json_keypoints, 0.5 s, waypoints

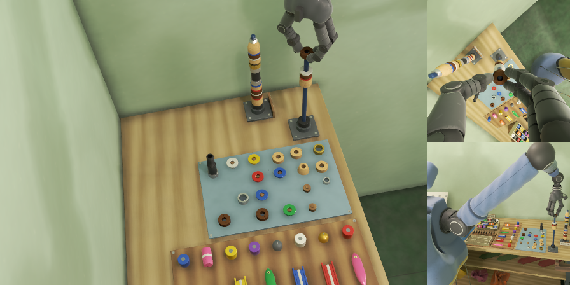R 517 -734 307, 0 0 -100, -79 61 0, 21, tips 0 -22 175, 15 21 177, -15 21 177. Base. Camera 696 201 1220, 5 -60 -80, -99 6 -11
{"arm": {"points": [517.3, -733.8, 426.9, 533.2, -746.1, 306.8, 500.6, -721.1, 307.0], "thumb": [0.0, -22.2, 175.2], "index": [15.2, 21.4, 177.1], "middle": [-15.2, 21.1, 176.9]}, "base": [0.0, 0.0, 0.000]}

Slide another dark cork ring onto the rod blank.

{"arm": {"points": [517.3, -733.9, 378.3, 527.2, -741.5, 258.3, 506.6, -725.7, 258.4], "thumb": [0.0, -10.8, 171.3], "index": [15.2, 12.2, 174.9], "middle": [-15.2, 12.7, 174.8]}}
